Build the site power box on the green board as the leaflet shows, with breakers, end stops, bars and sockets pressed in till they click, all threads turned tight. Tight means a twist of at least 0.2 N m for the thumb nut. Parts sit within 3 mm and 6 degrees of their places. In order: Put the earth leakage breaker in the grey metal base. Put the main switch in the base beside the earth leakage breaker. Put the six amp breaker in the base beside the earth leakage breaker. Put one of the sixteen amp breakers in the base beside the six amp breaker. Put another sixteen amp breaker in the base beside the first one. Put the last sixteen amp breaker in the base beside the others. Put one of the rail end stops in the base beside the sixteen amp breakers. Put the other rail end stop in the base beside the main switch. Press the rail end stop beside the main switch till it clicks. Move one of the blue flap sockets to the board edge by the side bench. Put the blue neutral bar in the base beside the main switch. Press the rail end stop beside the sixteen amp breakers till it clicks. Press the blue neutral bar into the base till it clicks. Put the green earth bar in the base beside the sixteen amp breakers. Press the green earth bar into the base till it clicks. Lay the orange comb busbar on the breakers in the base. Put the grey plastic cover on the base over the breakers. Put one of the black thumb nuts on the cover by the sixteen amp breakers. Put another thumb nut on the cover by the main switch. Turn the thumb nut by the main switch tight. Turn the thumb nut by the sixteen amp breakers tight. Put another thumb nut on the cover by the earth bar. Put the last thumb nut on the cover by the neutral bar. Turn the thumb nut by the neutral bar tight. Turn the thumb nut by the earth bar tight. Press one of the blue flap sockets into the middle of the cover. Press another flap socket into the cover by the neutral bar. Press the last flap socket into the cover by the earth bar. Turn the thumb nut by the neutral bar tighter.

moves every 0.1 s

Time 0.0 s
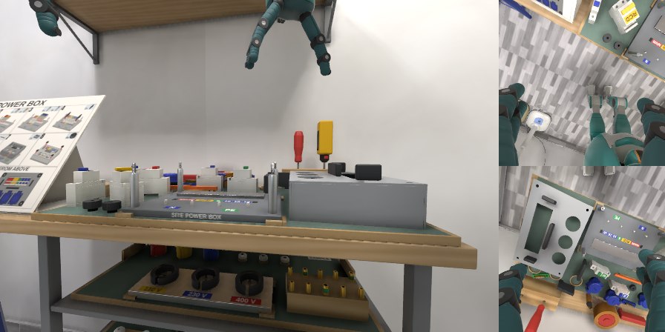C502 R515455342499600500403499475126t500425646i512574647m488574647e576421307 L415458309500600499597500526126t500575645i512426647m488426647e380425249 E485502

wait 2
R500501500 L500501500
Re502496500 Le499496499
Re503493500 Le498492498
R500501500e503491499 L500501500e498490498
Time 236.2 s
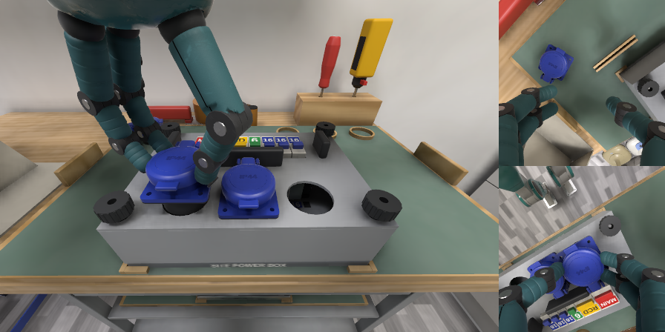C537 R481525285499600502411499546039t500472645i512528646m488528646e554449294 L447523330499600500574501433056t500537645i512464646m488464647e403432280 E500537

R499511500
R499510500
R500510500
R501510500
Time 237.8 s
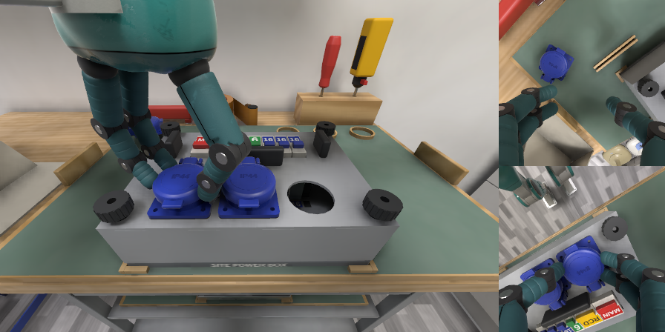C537 R481529285500600502411499546039t500472645i512528646m488528646e553451294 L447522330499600500574501433056t500537645i512464646m488464647e403432280 E500537

hold
R500499500t500514496i500488497m500488497 L498507506
R500500500t500505499i500496499m500496499 L496516513
R500500500t500499500i500501500m500501500 L493527524
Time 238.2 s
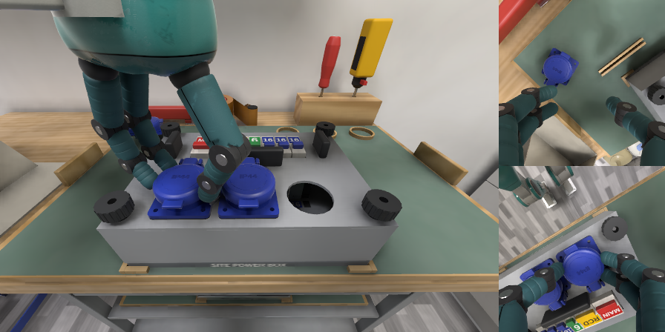C537 R481529285499600502411499546040t500471645i512529646m488529646e553452295 L446527334499600500574501433056t500537645i512464646m488464647e404435282 E500537

R500499500t500498500i500502500m500502500 L490534531
R501494500t500497500i500503500m500503500 L491529526
R502487501i500503500m500503500 L495519517
R511480503i500502500m500502500 L498509508
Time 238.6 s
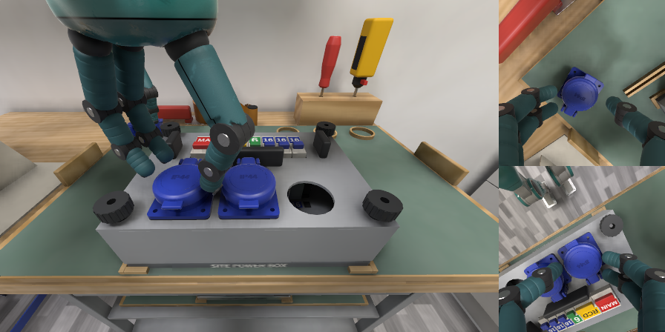C537 R482525286499600502411498546046t500469645i512532647m488532646e554450294 L443538344499600499574500433056t500537645i512464646m488464647e408446287 E500537

R522478507t500498500
R538484513t500498500
R552494517 L500500500
R560500520e559499487
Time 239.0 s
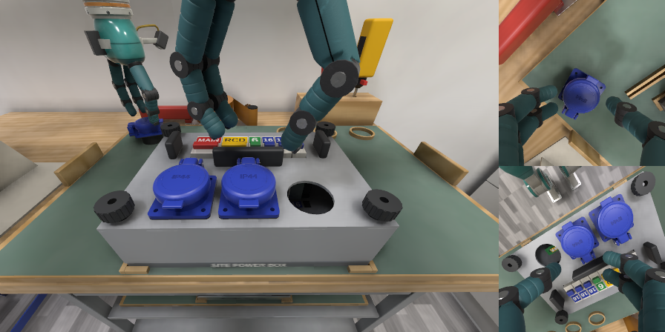C537 R501519292499600502411498546048t500467645i512532647m488532646e571447292 L443538344499600500574501433056t500537645i512464646m488464647e408447288 E500537

R562502521e559499481
R562503520e556501477
R563504520e553502473
R559505519
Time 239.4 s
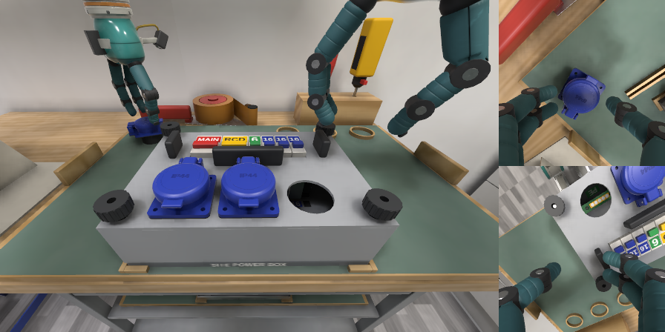C537 R528520301499600502411498546048t500467645i512532647m488532646e597447282 L443538344499600500574501433056t500537645i512464646m488464647e408447288 E500537

R553503518
R539502513
R523502508
R510501504
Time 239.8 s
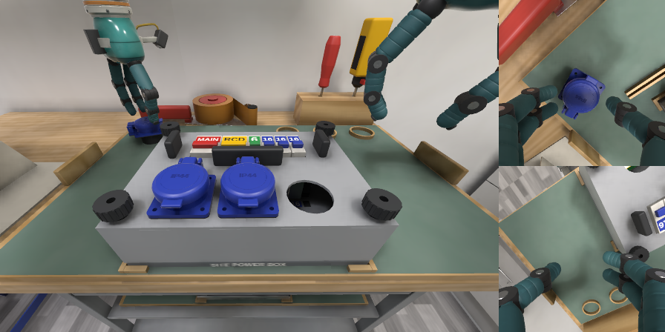C537 R543521306499600502411498546048t500467645i512532647m488532646e609448273 L443538344499600500574501433056t500537645i512464646m488464647e408446288 E500537

hold
hold
hold
L500504499500501499500
L499509499499501499500t500496500i500504500m500504500
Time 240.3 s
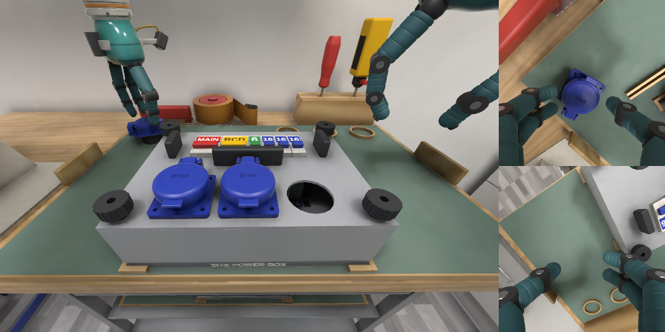C537 R543521306499600502411498546048t500467645i512532647m488532646e609448272 L443539344500600500574500432056t500537645i512464646m488464647e407447288 E500537

L499510499t500497500i500502500m500502500e503504502
R500500500 L500508500t500490499i500507500m500507499
L501504500t500498500i500501500m500502500
Lt500491498i500507499m500508499
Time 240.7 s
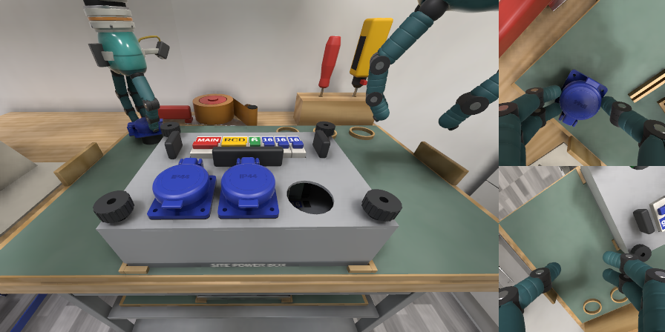C537 R543521306499600502411498546048t500467645i512532647m488532646e609448272 L442542344500600499574500432045t500531645i512468646m488469646e408449288 E500537

L500500500t500503500i500500501m500499500
Lt500497500i500503500m500503500
L500501500i500501500
Lt500489498i500507499m500508499
Lt500483495i500513497m500513497
Lt500481494i500514496m500515496
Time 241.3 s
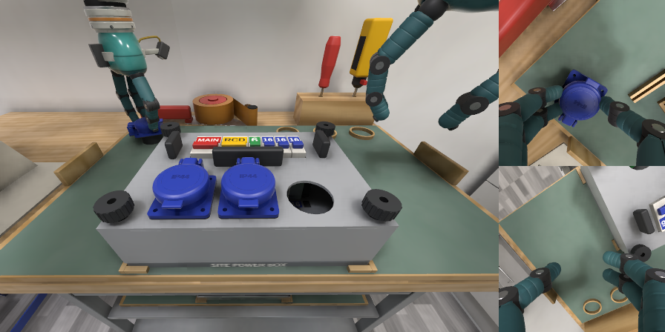C537 R543521306499600502411498546048t500467645i512532647m488532646e609448272 L443542344500600499574500432040t500528645i512471646m488471646e408449288 E500537

Lt500481494i500515496m500516496
L500501500
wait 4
L500496500
L500488500
L501475500500501500500
